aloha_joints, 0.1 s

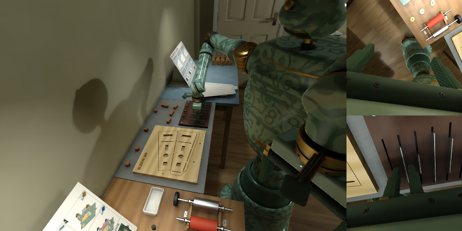R joints 72 101 -118 131 70 -59 97, 195 -429 47, 0 0 -100, -63 -78 0, 17. L joints 140 50 -113 97 160 -122 85, 450 291 443, 0 0 -100, 0 -100 0, 110. Torso joints 355. Base. Camera 678 357 762, -30 -74 -60, -90 43 -8
[2.435, 0.878, -1.970, 1.687, 2.794, -2.137, 1.489, 1.00, 1.258, 1.760, -2.053, 2.284, 1.214, -1.023, 1.695, 0.15, 0.355, 0.000, 0.000, 0.000]

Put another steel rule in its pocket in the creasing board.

[2.435, 0.878, -1.970, 1.687, 2.794, -2.137, 1.489, 1.00, 1.253, 1.756, -2.063, 2.277, 1.198, -1.009, 1.706, 0.15, 0.355, 0.000, 0.000, 0.000]
